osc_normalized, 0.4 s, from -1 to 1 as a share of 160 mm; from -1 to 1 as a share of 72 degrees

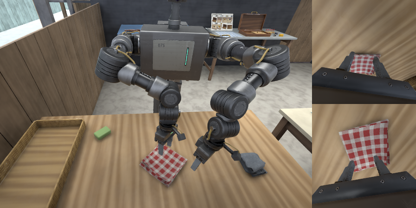R 513 -25 78, 10 0 -99, 80 -59 8, 58. L 609 105 122, 0 -19 -98, 71 -69 13, 56. Base. Camera 966 -69 683, -79 -1 -61, -3 100 3

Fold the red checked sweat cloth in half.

[-0.150, 0.219, -0.026, -0.018, 0.037, 0.000, -0.05, -0.162, 0.564, -0.038, 0.047, -0.020, -0.144, -0.30, 0.000, 0.000, 0.000]
